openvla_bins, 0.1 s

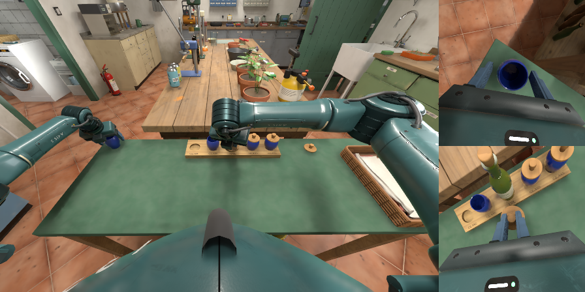R 45 -11 524, 15 27 95, 96 21 -21, 17. L -501 -27 681, -14 36 92, 94 -25 24, 78. Base. Head 0 45. Camera 1300, 0 -71 -71

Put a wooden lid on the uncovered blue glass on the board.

119 127 129 128 130 130 33 128 129 129 128 128 128 180 128 128 128 128 128
